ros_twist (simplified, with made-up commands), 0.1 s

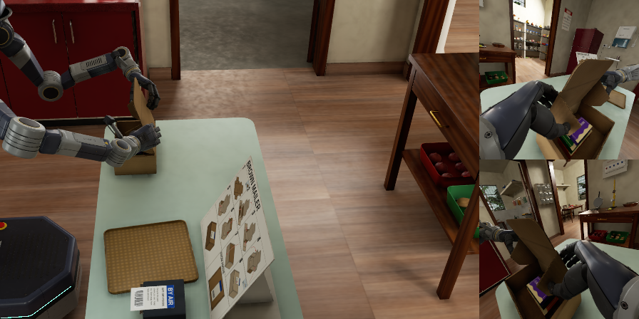R 568 -95 900, -16 79 -59, 89 38 26, 47, tips 15 16 124, 21 79 126, 4 78 125, -12 78 122, -28 80 109. L 567 91 901, -14 -79 -59, -90 35 -25, 47, tips 15 -16 124, 21 -78 125, 4 -78 125, -12 -78 122, -28 -80 109. Base. Camera 670 -1763 2054, 11 79 -60, 99 -12 4

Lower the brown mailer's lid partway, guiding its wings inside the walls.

right_twist: {linear: {x: -0.083, y: -0.009, z: -0.080}, angular: {x: 0.01, y: -0.85, z: 0.06}}
right_gripper: {position: 0.046}
right_thumb: {thumb_x: 0.000, thumb_y: 0.000, thumb_z: 0.000}
right_index: {index_x: -0.009, index_y: -0.008, index_z: 0.000}
right_middle: {middle_x: 0.000, middle_y: 0.000, middle_z: 0.000}
right_ring: {ring_x: 0.000, ring_y: 0.000, ring_z: 0.000}
right_little: {little_x: 0.000, little_y: 0.000, little_z: 0.000}
left_twist: {linear: {x: -0.085, y: 0.002, z: -0.086}, angular: {x: 0.08, y: -0.78, z: -0.02}}
left_gripper: {position: 0.046}
left_thumb: {thumb_x: 0.000, thumb_y: 0.000, thumb_z: 0.000}
left_index: {index_x: 0.000, index_y: 0.000, index_z: 0.000}
left_middle: {middle_x: 0.000, middle_y: 0.000, middle_z: 0.000}
left_ring: {ring_x: 0.000, ring_y: 0.000, ring_z: 0.000}
left_little: {little_x: 0.000, little_y: 0.000, little_z: 0.000}
cmd_vel: {linear: {x: 0.000, y: 0.000}, angular: {z: 0.00}}
